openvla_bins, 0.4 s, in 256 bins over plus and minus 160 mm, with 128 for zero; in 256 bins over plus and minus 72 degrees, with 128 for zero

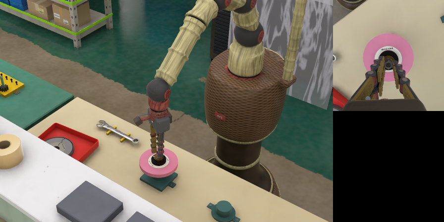R -29 148 1877, -1 79 61, 41 56 -72, 18. Camera 1431, 0 -79 -62

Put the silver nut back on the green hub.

127 128 129 128 128 128 27
